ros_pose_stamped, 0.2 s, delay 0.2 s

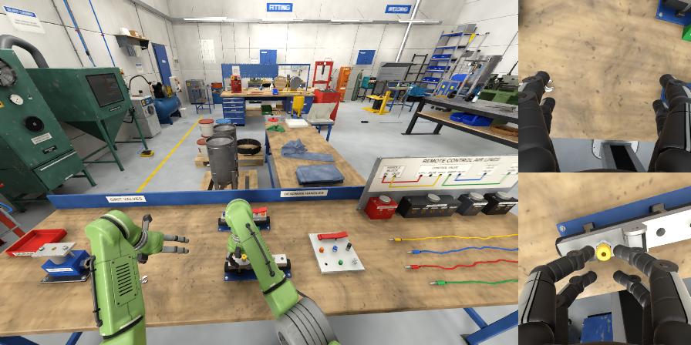R 498 35 99, 0 0 -100, -23 -97 0, 21, tips 18 -19 147, 18 18 146, -18 19 146, -18 -19 147. L 516 314 157, 38 -9 -92, 11 -98 15, 126, tips 18 74 147, 18 -74 147, -18 -74 147, -18 74 147. Base. Camera 123 -3 732, 84 -5 -54, -6 -100 0
right_pose: {position: {x: 0.4979, y: 0.0354, z: 0.0986}, orientation: {x: 0.993, y: -0.117, z: 0.002, w: 0.001}}
right_gripper: {position: 0.0212}
right_thumb: {thumb_x: 0.0182, thumb_y: -0.0189, thumb_z: 0.1465}
right_index: {index_x: 0.0184, index_y: 0.0183, index_z: 0.1465}
right_middle: {middle_x: -0.0184, middle_y: 0.0187, middle_z: 0.1462}
right_ring: {ring_x: -0.0184, ring_y: -0.0185, ring_z: 0.1467}
left_pose: {position: {x: 0.5161, y: 0.3136, z: 0.1574}, orientation: {x: 0.977, y: 0.069, z: 0.190, w: 0.061}}
left_gripper: {position: 0.1261}
left_thumb: {thumb_x: 0.0184, thumb_y: 0.0740, thumb_z: 0.1466}
left_index: {index_x: 0.0184, index_y: -0.0741, index_z: 0.1465}
left_middle: {middle_x: -0.0184, middle_y: -0.0741, middle_z: 0.1465}
left_ring: {ring_x: -0.0184, ring_y: 0.0741, ring_z: 0.1465}
base: {forward: 0.0000, left: 0.0000, turn_left: 0.000}

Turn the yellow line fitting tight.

right_pose: {position: {x: 0.4979, y: 0.0356, z: 0.0986}, orientation: {x: 0.993, y: -0.119, z: 0.002, w: 0.002}}
right_gripper: {position: 0.0124}
right_thumb: {thumb_x: 0.0182, thumb_y: -0.0136, thumb_z: 0.1465}
right_index: {index_x: 0.0184, index_y: 0.0143, index_z: 0.1463}
right_middle: {middle_x: -0.0184, middle_y: 0.0148, middle_z: 0.1462}
right_ring: {ring_x: -0.0184, ring_y: -0.0135, ring_z: 0.1467}
base: {forward: -0.0001, left: -0.0002, turn_left: 0.000}
